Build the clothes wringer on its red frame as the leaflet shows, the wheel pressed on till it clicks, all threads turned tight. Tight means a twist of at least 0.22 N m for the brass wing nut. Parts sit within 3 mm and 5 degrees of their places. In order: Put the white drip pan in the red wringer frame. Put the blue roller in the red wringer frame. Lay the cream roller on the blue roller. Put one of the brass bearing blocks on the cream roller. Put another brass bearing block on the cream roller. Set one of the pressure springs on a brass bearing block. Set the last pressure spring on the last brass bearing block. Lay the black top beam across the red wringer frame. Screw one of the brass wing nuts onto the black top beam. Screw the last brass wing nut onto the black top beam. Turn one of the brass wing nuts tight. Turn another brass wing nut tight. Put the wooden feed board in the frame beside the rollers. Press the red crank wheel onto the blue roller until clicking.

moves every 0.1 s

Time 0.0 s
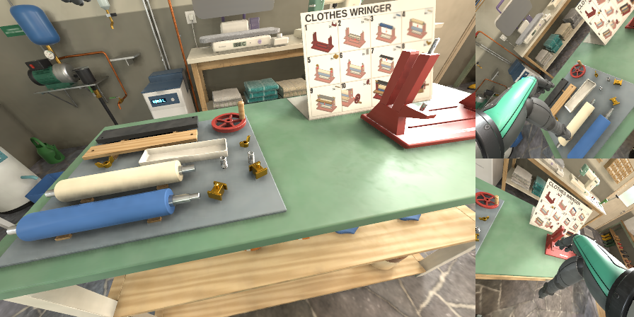C540 R565492292500600500522500598096t515488623i521606624m504606625r487607622l472604602e610495223 L447487311500600500479500402096t515512623i521394624m504394625r487393622l472396602e387499263 E514516

hold
R500497499 L500497499
R499492498e500498504 L500493498e502497504
R499486497501500500500e499495506 L499486497501500500500e502493505
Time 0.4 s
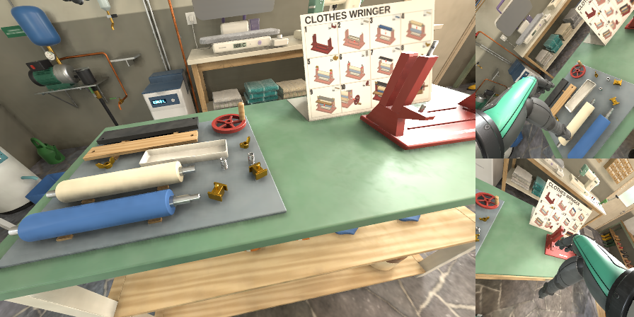C540 R565491292500600500522500598096t515488623i521606624m504606625r487607622l472604602e610496224 L447487311500600500479500402096t515512623i521394624m504394625r487393622l472396602e388500264 E514516

R499481497e499489505 L499481497e501487503
R500478497e498484502 L499477497e501481501
R500472498e496478501 L500473498e503476500
R499470499e495477503 L500470499500500500500e505475501
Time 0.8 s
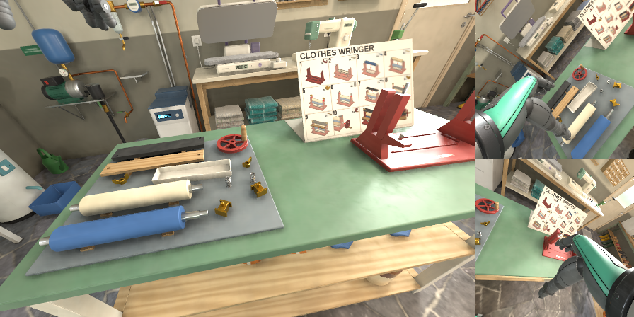C536 R567494297499600501523499597096t515488623i521606624m504606625r487607622l472604602e611503231 L449490317500600501478501402096t515512623i521394624m504394625r487393622l472396602e391506272 E514516

R499472500e495477501 L500472500e504476499
R500477500501500499500e497479498 L500476500e501478497
R500478500e497479497 L500478500e500478496
R500476499e497478497 L500476499e501477496
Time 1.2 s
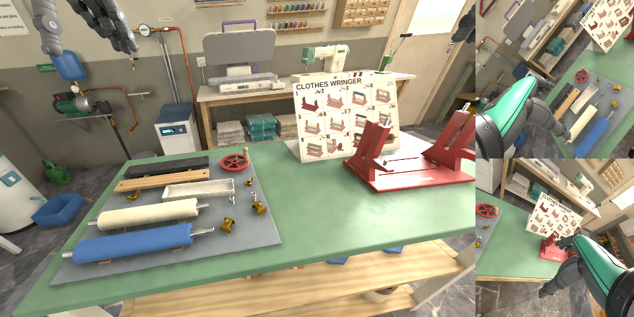C533 R569498303500600502523498597096t515488623i521606624m504606625r487607622l472604602e610508236 L451494323500600501478501403096t515512623i521394624m504394625r487393622l472396602e394510279 E514516

R500477500e497478496 L500477500501500500500e500477495
R500479500e497479497 L500479500e500478496
R500478501e497478497 L501478500e501478496
R500476500e496477497 L501476500e502476496
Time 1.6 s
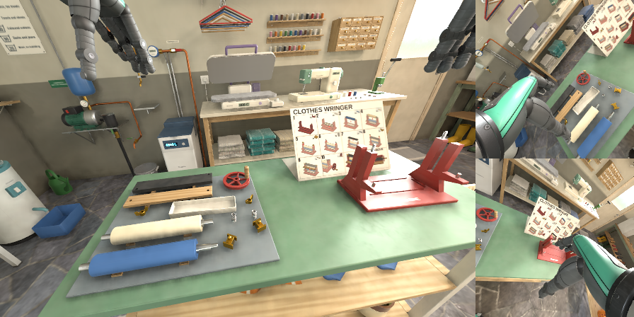C529 R570502309500600502524498597096t515488623i521606624m504606625r487607622l472604602e610512241 L453498330500600501477501403096t515512623i521394624m504394625r487393622l472396602e396514284 E514516

R500478500e496479497 L500478500e501478496
R500481500e497481497 L500480500e501480496
R500481501e497482498 L500481501e501481497
R500479501e496480499 L500479501e503479498
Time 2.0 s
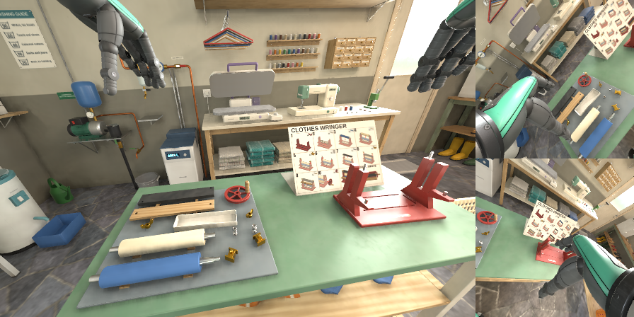C526 R572505314500600502524498597096t515488623i521606624m504606625r487607622l472604602e610515244 L454501335500600501477501403096t515512623i521394624m504394625r487393622l472396602e398517288 E514516

R500477500e496479498 L500477501e503478497
R500480500499500500500e496481499 L500480500e503480498
R500481500e496482499 L500481501499500500500e503481498
R500481501e496483500 L501481501e503482499
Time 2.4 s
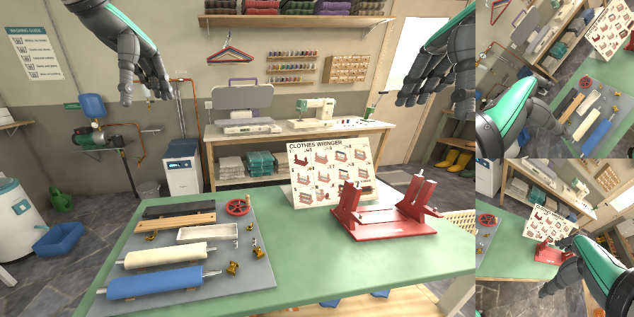C524 R573507318500600501524499597096t515488623i521606624m504606625r487607622l472604602e609517248 L456503341500600500476500403096t515512623i521394624m504394625r487393622l472396602e400519292 E514516

R500480501e496483500 L500479501e504481500
R500477501e495481501 L500477501e504480500
R500479501e496482500 L500479501e504481499
R500484501500500501500e496487501 L501484501e504485501
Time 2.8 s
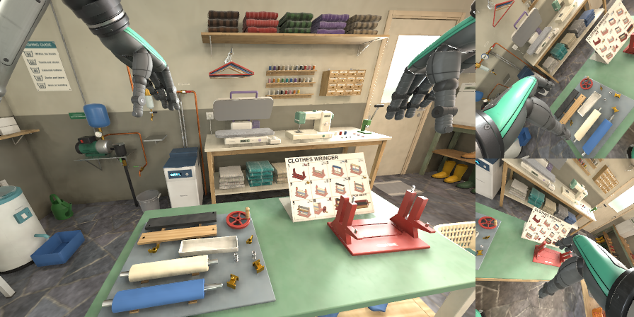C522 R575510323500600501525499597096t515488623i521606624m504606625r487607622l472604602e609521253 L457505345500600500476500403096t515512623i521394624m504394625r487393622l472396602e403522296 E514516

R500489502e497492502 L501490501e503490501
Re497497504 L501494502e503496502
L500499502499500500500e502501502
R500500500 Le504500503
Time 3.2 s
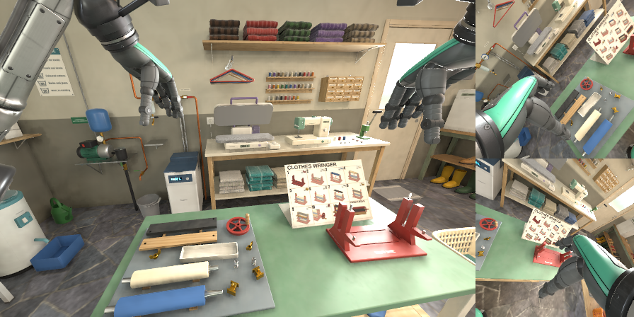C521 R575513325499600501525499597096t515488623i521606624m504606625r487607622l472604602e608524255 L458509348500600499476499403096t515512623i521394624m504394625r487393622l472396602e404525298 E514516

hold
hold
hold
hold
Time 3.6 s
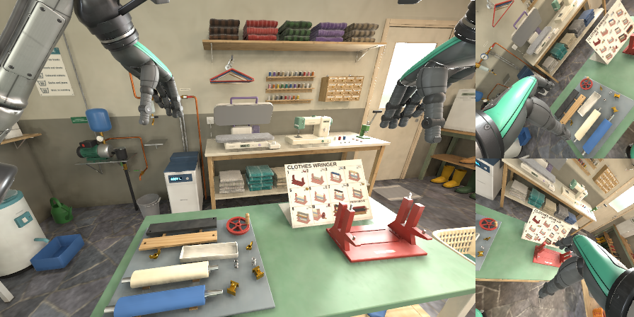C521 R575513325499600501525499597096t515488623i521606624m504606625r487607622l472604602e608524255 L458508348500600499476499403096t515512623i521394624m504394625r487393622l472396602e405524298 E514516

B501496502
R500499500 B504489505
B507480509
B510472513
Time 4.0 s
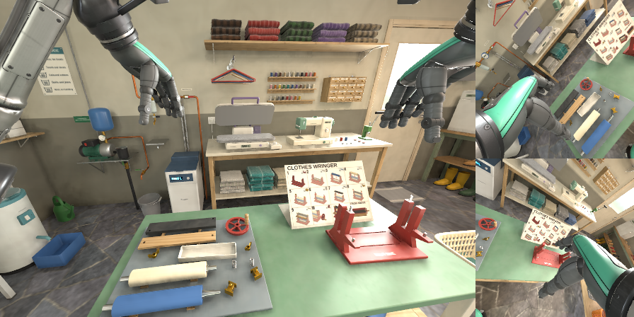C521 R575512325500600501525499597096t515488623i521606624m504606625r487607622l472604602e608524255 L458508347501600499476499403096t515512623i521394624m504394625r487393622l472396602e405524299 E514516

B513463517
B516456520
B519449523
B521444526
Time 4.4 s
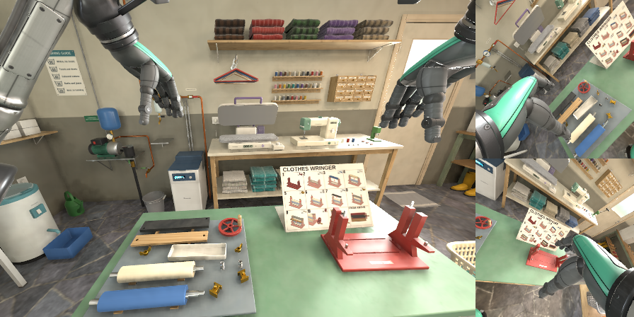C521 R575512325499600501525499597096t515488623i521606624m504606625r487607622l472604602e606524254 L458508347500600499476499403096t515512623i521394624m504394625r487393622l472396602e403524299 E514516

B523438529
B524435531
B526431532
B527430533
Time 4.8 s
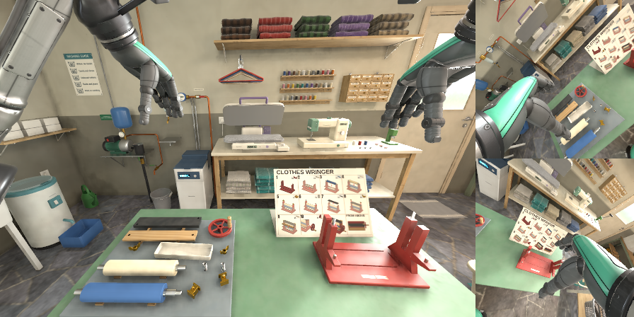C521 R575512325499600501525499597096t515488623i521606624m504606625r487607622l472604602e605524254 L458508347500600499476499403096t515512623i521394624m504394625r487393622l472396602e402524299 E514516

B527428534
B527429534
B527429532
B526432531
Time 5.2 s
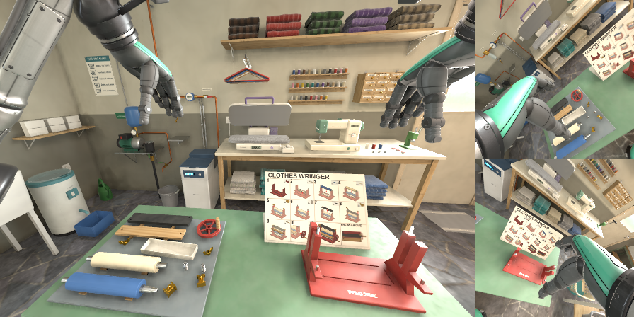C521 R575512325499600501525499597096t515488623i521606624m504606625r487607622l472604602e605524254 L458508347500600499476499403096t515512623i521394624m504394625r487393622l472396602e402524299 E514516

B524435530
B522440528
B520445526
B518451523
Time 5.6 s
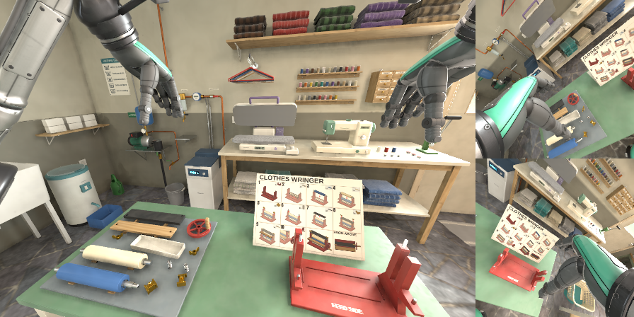C521 R575513325499600501525499597096t515488623i521606624m504606625r487607622l472604602e605524254 L458508347500600499476499403096t515512623i521394624m504394625r487393622l472396602e402524299 E514516

B515458520
B512465516
B509474512
B507482508
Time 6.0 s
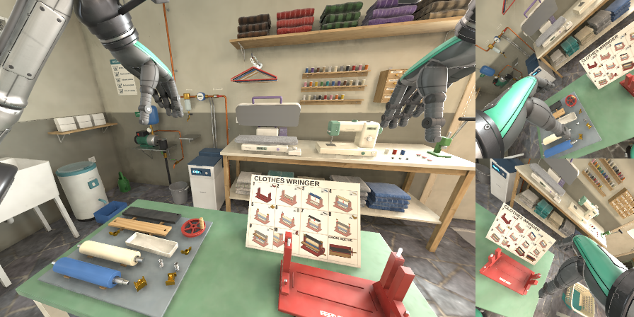C521 R575513325499600501525499597096t515488623i521606624m504606625r487607622l472604602e606524255 L458508347500600499476499403096t515512623i521394624m504394625r487393622l472396602e403524299 E514516

B504491504
hold
hold
hold
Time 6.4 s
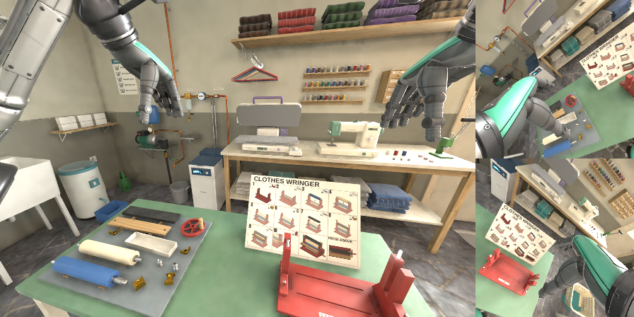C521 R575512325499600501525499597096t515488623i521606624m504606625r487607622l472604602e609524255 L458508347500600499476499403096t515512623i521394624m504394625r487393622l472396602e405524298 E514516

hold
hold
hold
hold
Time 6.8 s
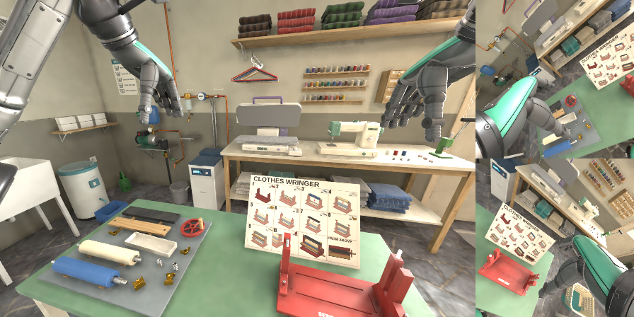C521 R575512325499600501525499597096t515488623i521606624m504606625r487607622l472604602e608524255 L458508347500600499476499403096t515512623i521394624m504394625r487393622l472396602e405524298 E514516

hold
hold
hold
E499504
E495524
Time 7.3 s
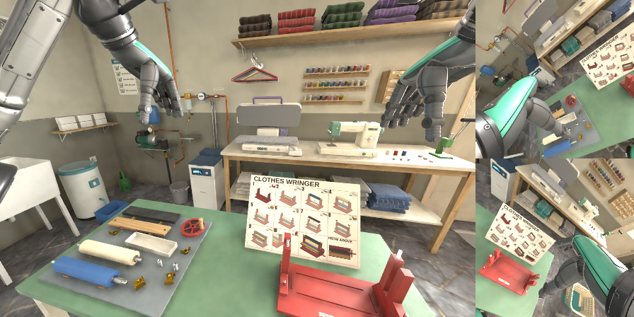C521 R575512325499600501525499597096t515488623i521606624m504606625r487607622l472604602e608524255 L458508347500600499476499403096t515512623i521394624m504394625r487393622l472396602e405524298 E514516

E488555
E481588
E476609
E475610
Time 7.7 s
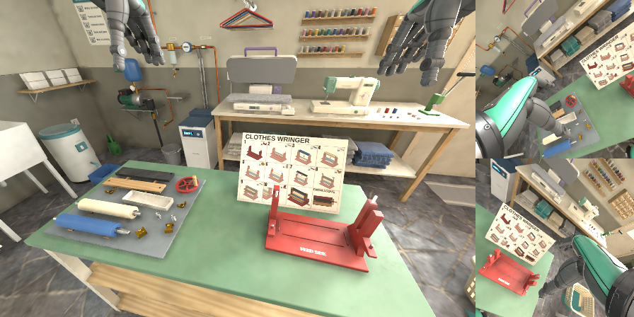C537 R569506332499600501518499598096t515488623i521606624m504606625r487607622l472604602e606518265 L450502347500600499483499402096t515512623i521394624m504394625r487393622l472396602e401518294 E510532

E480590
hold
hold
hold
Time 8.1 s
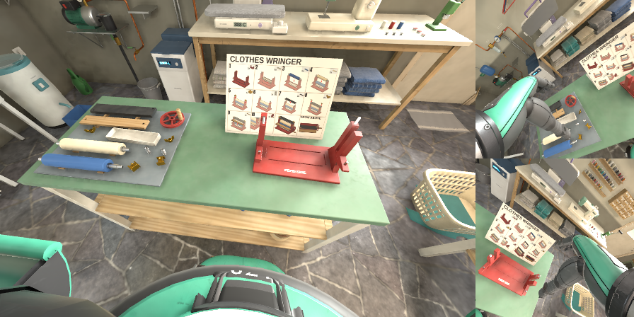C555 R561500341499600501511499599096t515488623i521606624m504606625r487607622l472604602e603512277 L442496347500600499490499401096t515512623i521394624m504394625r487393622l472396602e396512291 E506549

hold
hold
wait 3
Lr500504501
Li501500500m501500500r500524499l501512505
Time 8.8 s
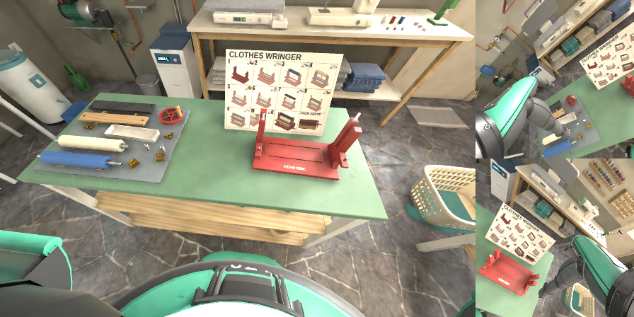C555 R561500342499600501511499599096t515488623i521606624m504606625r487607622l472604602e603512277 L442496347500600499490499401096t515512623i521394624m504394625r488396622l472396602e396512291 E506550

Li502500500m502500500r501558481l504543504
Li502500500r502560455l507563481
Lr503538450l506550456
Lr501511464l503523458
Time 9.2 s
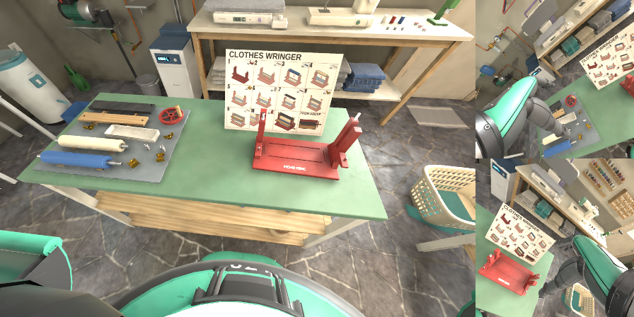C555 R561500342499600501511499599096t515488623i521606624m504606625r487607622l472604602e603512277 L442496347500600499490499400096t515512623i523394624m506394625r490460575l479462575e396512291 E506550

Lr501501486l500501475
Lr500500495l500500494
R502502499 L498503501t500497501i501507501m500504500l501499496
R509510498500499500500e511504489 L494513503t500491501i501513501m500509500e489506492
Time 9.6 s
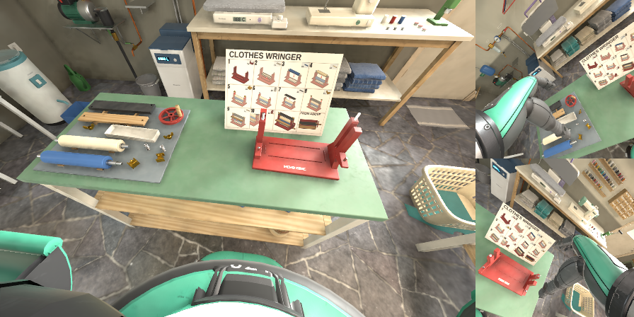C555 R561501342499600501511499599096t515488623i521606624m504606625r487607622l472604602e604512277 L441497348500600499490499401096t515511623i524399625m506396625r490460567l479461561e396512291 E506550

R518521496500498500500e522509479 L488527507t500489501i500514501m500512500r500500499
R527533493500496500500 L481541510t500488500i500512500m500512500l500500499
R534541491500495501500 L477550513500501500500t500489500i500504500m500511500
R538546491499493501500 L474556514t500495500i500504500m500505500
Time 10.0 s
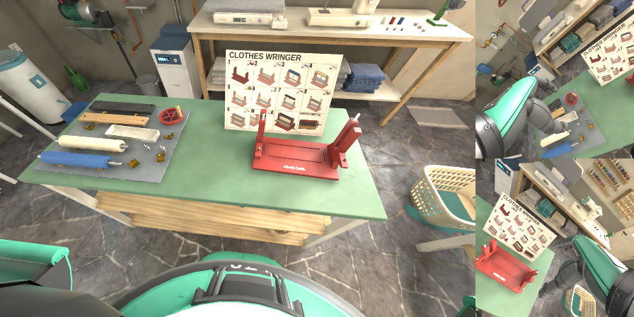C555 R573515339499600501505499600096t515488623i521606624m504606625r487607622l472604602e614519267 L433514352500600499489499401069t515496624i524412626m506411625r490460566l479461560e388520285 E506550

R539546491500492500500 L474556515t500497500i500500499m500501500
R538546491500492500500 L474557515500501500500t500488500i500506500m500504500r500499499l500500499
R539546490500492500500 L474557515t500499500i500501500m500501500r500499500l501500500
R539546490499492501500 L473557514t499500500m500502500l501500500
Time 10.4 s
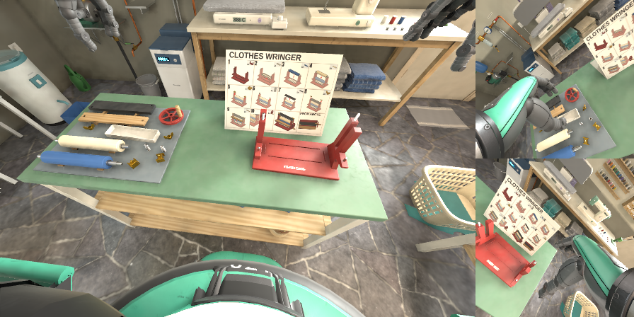C555 R588534335499600501493499600096t515488623i521606624m504606625r487607622l472604602e623528249 L423537358499600499488499401061t515490624i524415625m506413625r490460566l479461559e379529274 E506550

R539547490500491501500 L474556514500501500500t500504500i500498500
R539547490500492500500 L474557515
R539547490500492500500 L474557515501501500500
R539547491500493500500 L473557515
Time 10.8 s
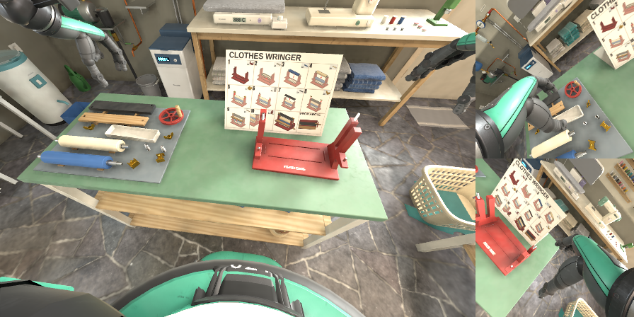C555 R604553331499600500482500598096t515488623i521606624m504606625r487607622l472604602e627528231 L412560363499600499486499401064t515493624i524414625m506413625r490459566l479461559e376532266 E506550

R538545491500494500500 L474557515501501500500
R534540491500495500500 L474557516
R528534493500496500500 L474557516500501500500
R520525495 L474557516e503509506
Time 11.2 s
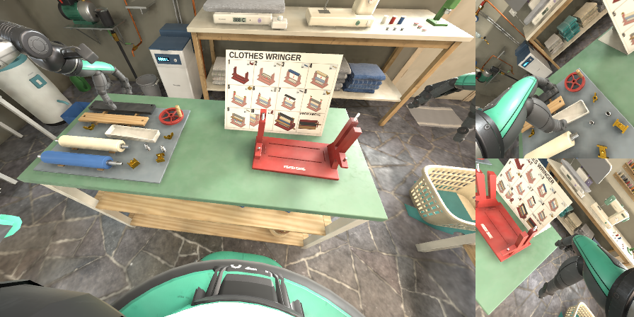C555 R617568328499600500475500597096t515488623i521606624m504606625r487607622l472604602e627526222 L401583369499600498485498401064t515493624i524414625m506413625r490459566l479461559e375536265 E506550

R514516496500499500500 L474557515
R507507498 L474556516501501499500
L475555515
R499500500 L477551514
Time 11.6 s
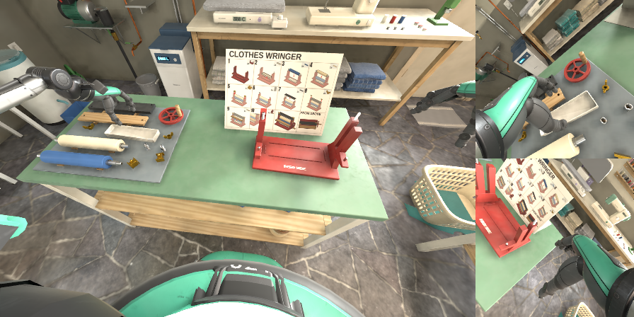C555 R619570327499600500474500597096t515488623i521606624m504606625r487607622l472604602e626526221 L391605375500600498483498401064t515493624i524414625m506413625r490459566l479461559e378541269 E506550

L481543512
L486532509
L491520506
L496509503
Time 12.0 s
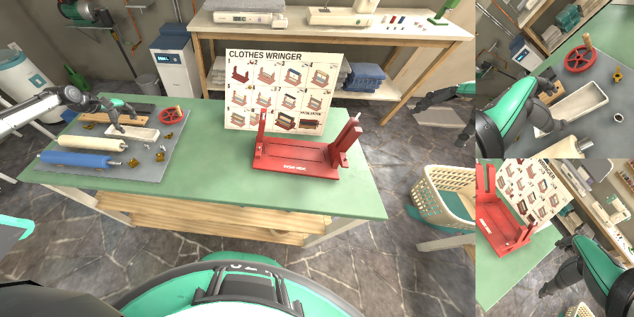C555 R619571327499600500474500597096t515488623i521606624m504606625r487607622l472604602e627526221 L385617378500600499483499401064t515493624i524414625m506413625r490459566l479461559e382547273 E506550

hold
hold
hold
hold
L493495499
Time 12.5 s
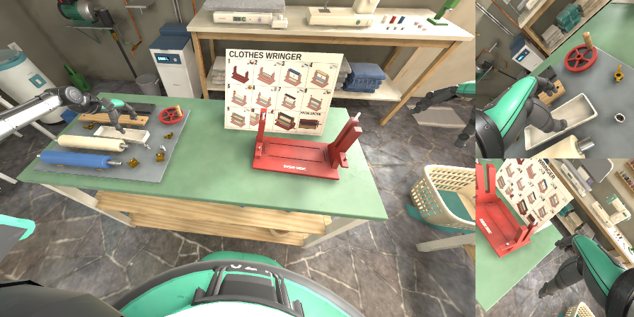C555 R619571327499600500474500597096t515488623i521606624m504606625r487607622l472604602e626526221 L385618378500600499483499401064t515493624i524414625m506413625r490459566l479461559e382548274 E506550

L484490497
L477487495
L475489494
L479498495
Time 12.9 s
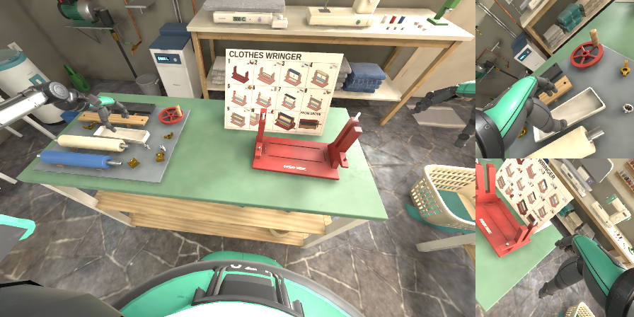C555 R619570327499600500474500597096t515488623i521606624m504606625r487607622l472604602e626526221 L378614376500600499483499401064t515493624i524414625m506413625r490459566l479461559e381546272 E506550

L486507497
L493513498499500501500
L497512500
L500508500
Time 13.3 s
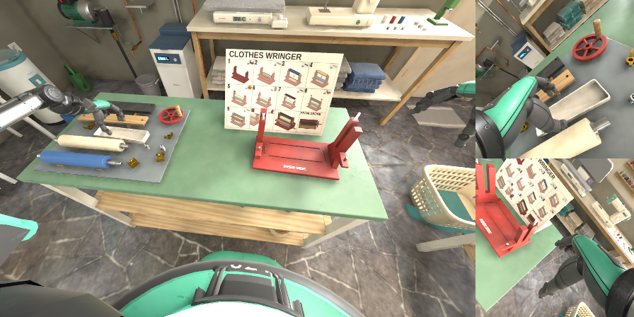C555 R619571327499600500474500597096t515488623i521606624m504606625r487607622l472604602e627526221 L374617375499600498483498401064t515493624i524414625m506413625r490459566l479461559e382547273 E506550

hold
hold
hold
L499510499
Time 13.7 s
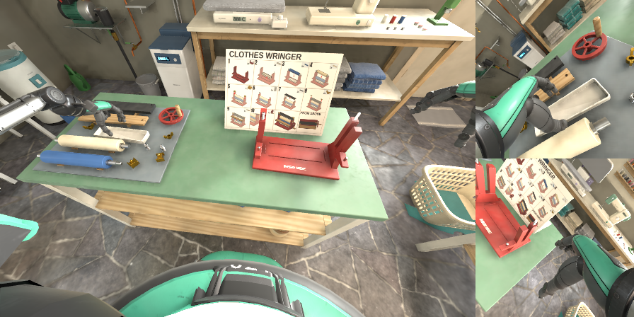C555 R619570327499600500474500597096t515488623i521606624m504606625r487607622l472604602e626526221 L374618375499600498483498401064t515493624i524414625m506413625r490459566l479461559e382548273 E506550

L498519499501499499500
L499524499
R500500500 L499520500t500498500i500503500m500503500
L500515499t500496500i500505500m500505500
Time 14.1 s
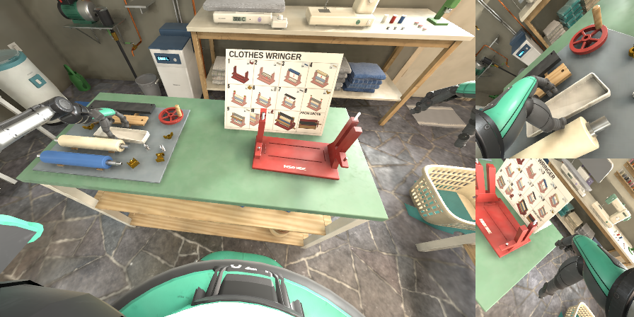C555 R619571327499600500474500597096t515488623i521606624m504606625r487607622l472604602e626526221 L373626375500600499484499401058t515488624i524415625m506415625r490459566l479461559e384551274 E506550

L500508499t500501500i500505500
Li500501500m500505500
Lt500495500i500502500m500502500
Lt501487499i499505500m500505499r500500497l500500498
Lt501481497i499508499m500507498l500500497
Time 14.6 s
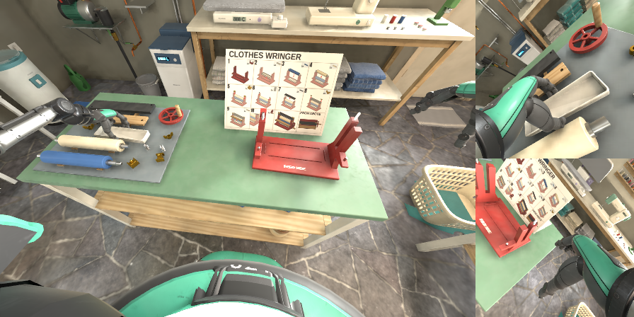C555 R619571327499600500474500597096t515488623i521606624m504606625r487607622l472604602e626526221 L373627375500600499484499401054t515486625i524417625m506417625r490459565l479461559e384552275 E506550

Lt501483497i499509499m500508498r500500497
Lt501483497i499511499m500510498r500500497l501500497
Lr500500497
Ll501499498
Lr500500497l500500498
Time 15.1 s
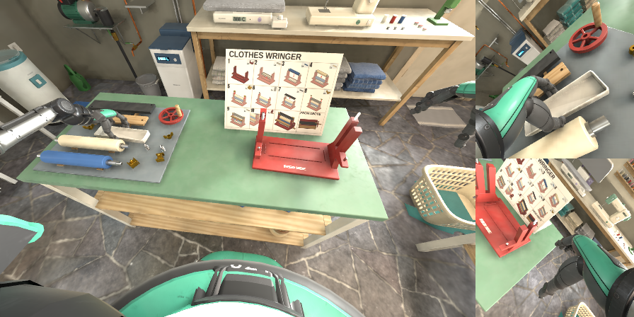C555 R619571327499600500474500597096t515488623i521606624m504606625r487607622l472604602e626526221 L373627375500600499484499401053t515485624i524418625m506417625r490460561l479461555e384552275 E506550

L500495499
L500483499r500499497l500500498
L500466499e489481492
L502453499
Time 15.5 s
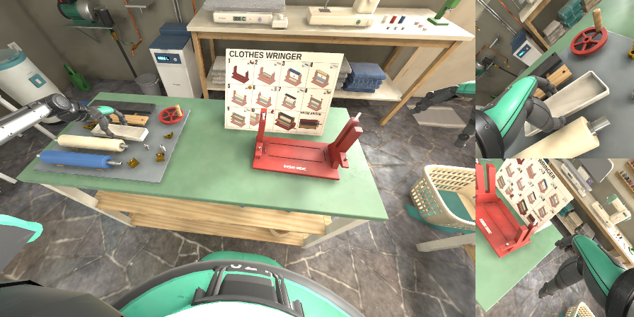C555 R619571327499600500474500597096t515488623i521606624m504606625r487607622l472604602e627526221 L374621375499600499484499401053t515486624i523418625m506418625r490459558l479460553e383549273 E506550

L513449498i500509500r499499499l500499499
L528453496
L542458495
L552464493i499509499r500499499l500499499
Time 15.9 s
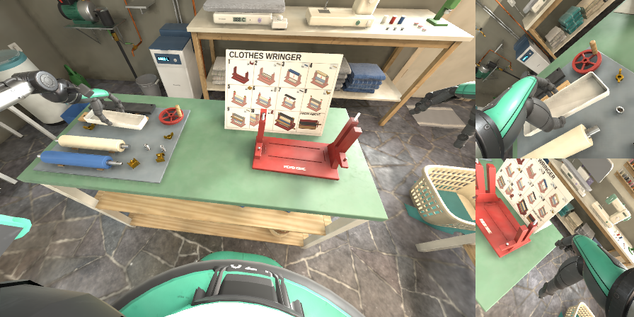C555 R619571327499600500474500597096t515488623i521606624m504606625r487607622l472604602e627526221 L383603374499600499485499401053t515486624i524418626m506418625r490458557l479459552e378541268 E506550

L558469493
L560473492
L561475492
L562477491
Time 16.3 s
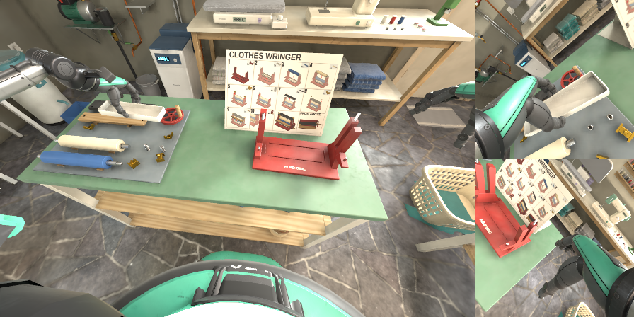C555 R619571327499600500474500597096t515488623i521606624m504606625r487607622l472604602e627526221 L407591371499600500485500401053t515486624i524418625m506418625r490458556l478458551e377539267 E506550

L563479491
L563479492e510503519
L563480492e513503523
L563481491e516504526
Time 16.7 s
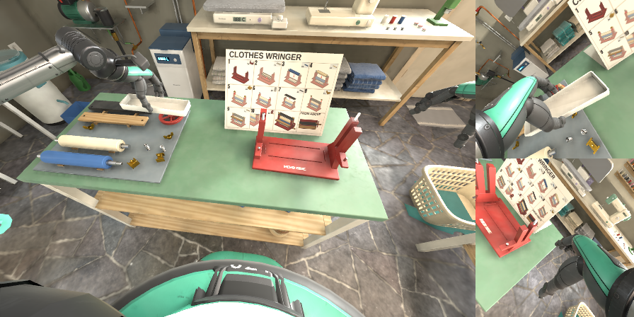C555 R619571327499600500474500597096t515488623i521606624m504606625r487607622l472604602e627526221 L432583368500600500485500401053t515486624i524418625m506418625r490458556l478458551e381540274 E506550

L564483491e520506529
L564483491
L564483491
L564483491
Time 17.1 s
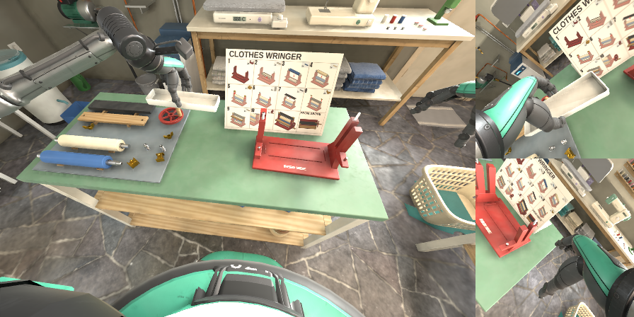C555 R619571327499600500474500597096t515488623i521606624m504606625r487607622l472604602e627526221 L458576365500600500485500401053t515486624i524418625m506418625r490458556l478458551e390542286 E506550

L564485491
L564485491
L564486491500500501500e545496532
L565487491e549494529
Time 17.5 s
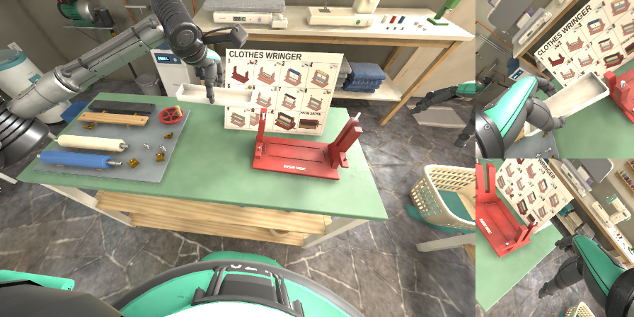C555 R619571327499600500474500597096t515488623i521606624m504606625r487607622l472604602e627526221 L484571361500600500485500401053t515486624i524418625m506418625r490458556l478458551e406543299 E506550

L565488491e552493526
L565489490e554494522
L565491490e556493518
L565492491e558492513
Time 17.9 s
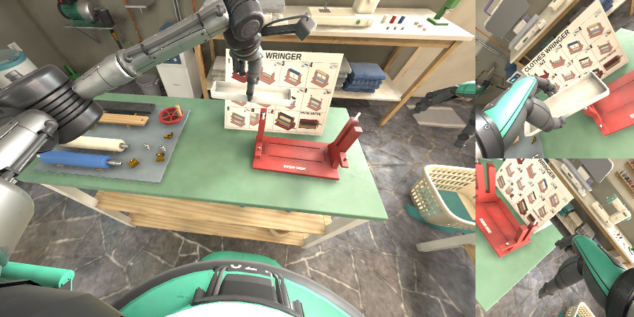C555 R619571327499600500474500597096t515488623i521606624m504606625r487607622l472604602e626526221 L510566358499600499485499401053t515486624i524418625m506418625r490458556l478458551e428540308 E506550

L566496491e559492508
L565500490e559493503
L563506490e557495498
L559513491e553496494
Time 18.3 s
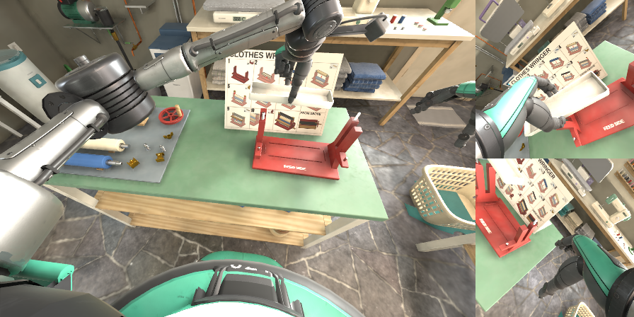C555 R619571327499600500474500597096t515488623i521606624m504606625r487607622l472604602e626526221 L536566354499600499485499401053t515486624i524418625m506418625r490458556l478458551e451537310 E506550

L548523493e541493493
L534534495e526490495
L519545498e513494497
L506556500e505509498
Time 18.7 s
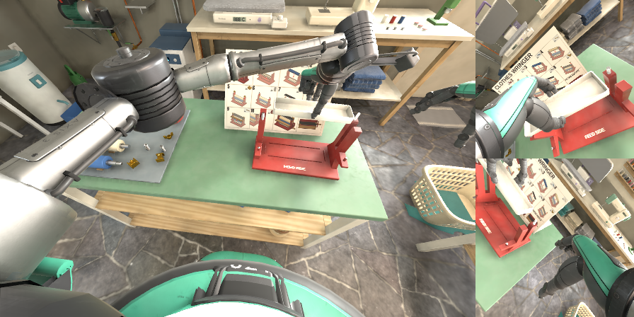C555 R619571327499600500474500597096t515488623i521606624m504606625r487607622l472604602e626526221 L552579352499600500485500401053t515486624i524418625m506418625r490458556l478458551e464534308 E506550

L500562501t502482498m500509499r500499500e501525497
L498566501
L499565500
L499558500
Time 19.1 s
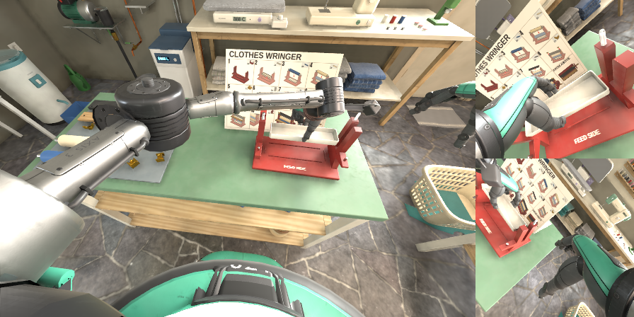C555 R619571327499600500474500597096t515488623i521606624m504606625r487607622l472604602e626526221 L552605352499600500484500401053t516486625i524418625m506418625r490457556l478458551e466545306 E506550

L499546500e505528490
L499533500e504523491
L499520500
L499509500
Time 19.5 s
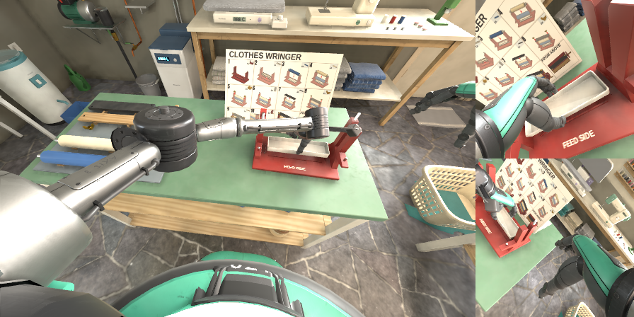C555 R619571327499600500474500597096t515488623i521606624m504606625r487607622l472604602e626526221 L552620352500600500484500401053t516486625i524418625m506418625r490457556l478458551e467554302 E506550

hold
hold
hold
L500504499501500501500
L500508499
